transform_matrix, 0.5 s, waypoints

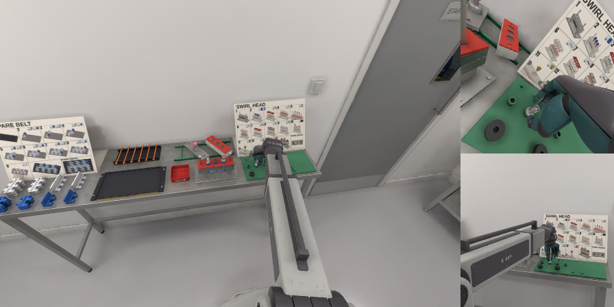R 718 -143 50, 0 0 -100, 100 -5 0, 27, tips 15 28 122, 22 71 123, 4 68 123, -13 68 120, -27 67 108. Base. Head -12 43. Camera 35 153 786, 72 -15 -68, -21 -98 0
matrix: 0.046 0.999 0.004 0.718 0.999 -0.046 0.000 -0.143 0.000 0.004 -1.000 0.050; gripper: 0.027; thumb: 0.015 0.028 0.122; index: 0.022 0.071 0.123; middle: 0.004 0.068 0.123; ring: -0.013 0.068 0.120; little: -0.027 0.067 0.108
base: 0.000 0.000 0.000
head: -0.210 0.750

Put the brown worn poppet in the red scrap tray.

matrix: 0.042 0.999 0.001 0.717 0.999 -0.042 0.001 -0.141 0.001 0.001 -1.000 0.081; gripper: 0.032; thumb: 0.015 0.024 0.122; index: 0.021 0.071 0.124; middle: 0.004 0.071 0.123; ring: -0.013 0.071 0.120; little: -0.028 0.074 0.108
